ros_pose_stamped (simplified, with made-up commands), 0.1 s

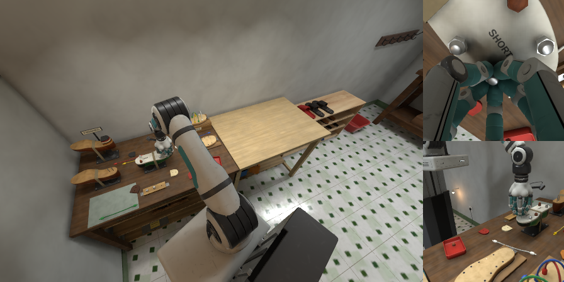R 677 -82 130, -1 0 -100, -33 -94 0, 10, tips 0 -14 146, 12 -4 146, 8 10 146, -6 11 146, -15 1 147. Base. Camera 1 133 978, 49 -45 -75, -68 -74 0
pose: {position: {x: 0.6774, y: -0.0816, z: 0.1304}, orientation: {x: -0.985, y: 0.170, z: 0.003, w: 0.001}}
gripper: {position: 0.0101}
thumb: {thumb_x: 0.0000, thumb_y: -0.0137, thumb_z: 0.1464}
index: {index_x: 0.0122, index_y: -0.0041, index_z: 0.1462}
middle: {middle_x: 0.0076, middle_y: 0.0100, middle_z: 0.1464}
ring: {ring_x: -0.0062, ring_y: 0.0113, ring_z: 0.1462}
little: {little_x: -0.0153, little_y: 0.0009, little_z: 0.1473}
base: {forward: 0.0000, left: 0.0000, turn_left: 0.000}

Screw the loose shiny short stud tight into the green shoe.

pose: {position: {x: 0.6772, y: -0.0812, z: 0.1294}, orientation: {x: -0.925, y: 0.379, z: -0.001, w: -0.001}}
gripper: {position: 0.0000}
thumb: {thumb_x: 0.0000, thumb_y: -0.0036, thumb_z: 0.1408}
index: {index_x: -0.0012, index_y: 0.0003, index_z: 0.1376}
middle: {middle_x: -0.0034, middle_y: 0.0000, middle_z: 0.1384}
ring: {ring_x: -0.0016, ring_y: 0.0014, ring_z: 0.1393}
little: {little_x: 0.0057, little_y: -0.0031, little_z: 0.1363}
